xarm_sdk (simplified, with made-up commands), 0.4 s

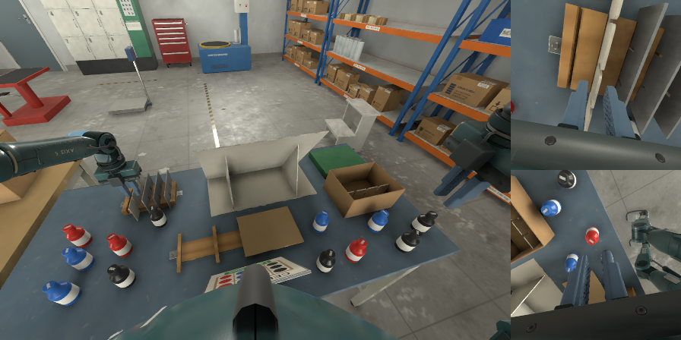R 331 -350 320, 1 0 -100, -100 0 -1, 16. L 544 430 77, -1 0 -100, 25 -97 0, 20. Base. Head 0 43. Camera 112 0 587, 73 0 -68, 0 -100 0
right.set_servo_cartesian([331.0, -349.8, 319.9, -179.7, -0.1, -90.0])
right.set_gripper_position(124)
left.set_servo_cartesian([544.1, 430.3, 77.5, 179.9, 0.6, 14.7])
left.set_gripper_position(157)
base.move(0.0, 0.0, 0.0)
head.move(0.0, 42.9)

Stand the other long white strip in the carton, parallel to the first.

right.set_servo_cartesian([331.1, -349.8, 319.8, -179.7, -0.1, -90.0])
left.set_servo_cartesian([544.4, 430.7, 70.8, 180.0, 0.4, 14.7])
left.set_gripper_position(126)
base.move(-0.1, 0.2, 0.0)
